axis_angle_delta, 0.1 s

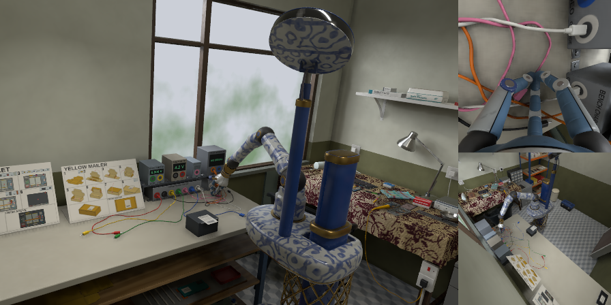R 700 -45 18, 39 20 -90, 78 -59 21, 0, tips 0 -5 148, 7 4 149, -5 4 149. Base. Camera -877 1141 818, 75 -61 -26, -61 -79 9

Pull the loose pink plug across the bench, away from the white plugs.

position: 0.9 0.8 -0.1; rotation: 0.02 -0.37 -0.93 1.9; gripper: 2.4; thumb: 0.0 2.1 -1.3; index: -2.7 -1.6 -2.0; middle: 2.4 -1.5 -1.9
base: 0.0 0.0 0.0
